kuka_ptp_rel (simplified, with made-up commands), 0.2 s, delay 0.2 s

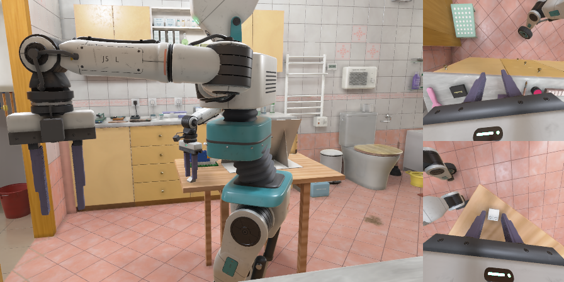R joints 65 53 -97 117 -116 74 7, 355 -222 31, 0 0 -100, 87 -49 0, 46. L joints 81 122 -78 96 95 -94 -71, 168 661 261, 0 0 -100, -71 -70 0, 46. Torso joints 386. Base. Camera -278 1032 475, 38 -90 -19, -92 -38 -1

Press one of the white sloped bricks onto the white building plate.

R: PTP_REL {A1 -0.21, A2 -0.18, A3 -0.12, A4 -0.37, A5 -0.16, A6 -0.24, A7 -0.09}
R: GRIP(6.1)
